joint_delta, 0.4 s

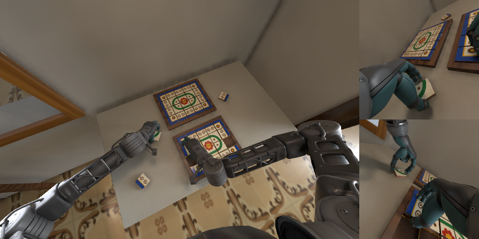R joints 40 52 -99 135 -15 -77 95, 328 -102 37, 17 8 -98, 98 10 18, 46, tips 15 16 124, 24 77 125, 7 77 125, -10 42 57. L joints 42 38 -76 109 25 -56 42, 460 37 29, 2 0 -100, -82 57 -1, 59, tips 15 -10 124, 24 -84 126, 6 -83 125, -10 -40 66. Torso joints 373. Base. Head -19 67. Camera 215 -19 733, 37 -13 -92, -33 -95 0

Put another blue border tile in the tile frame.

R497479498492498461482485t501507499i500496500m500496499r500499501 L492495498484491514499501t500500500i500500500m500500500r500500500 B500500500
